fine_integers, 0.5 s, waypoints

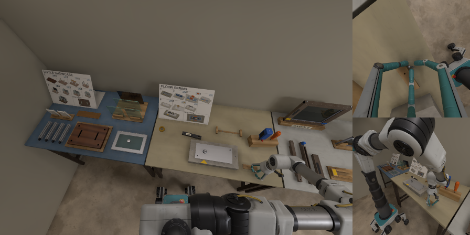R 253 -571 13, 0 0 -100, -35 94 0, 19, tips 0 -16 200, 14 8 200, -13 8 199. Base. Camera 46 -14 1159, 50 0 -87, -1 -100 -1
25320,-57053,1288,5558,-30891,47,1879,0,-1610,19964,1360,761,19962,-1321,849,19891,0,0,0

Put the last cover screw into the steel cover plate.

25330,-57004,1246,5558,-30893,47,907,0,-1065,19964,1019,615,19952,-881,517,19953,-3,34,0
